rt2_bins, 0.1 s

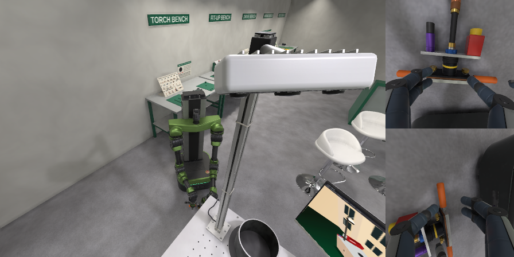R 442 -112 132, -48 5 -88, -87 13 48, 42, tips 0 -30 145, 12 29 147, -12 29 147. L 491 19 125, -8 -1 -100, -14 -99 2, 65, tips 0 42 146, 12 -40 147, -12 -40 147. Base. Camera 1374 -301 1866, -79 16 -59, 19 98 1

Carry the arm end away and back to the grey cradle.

0 128 128 120 128 128 128 176 128 130 128 128 126 128 128 127 128 128 128 121 128 128 128 127 128 127 128 128 129 128 128 130 128 128 128 128
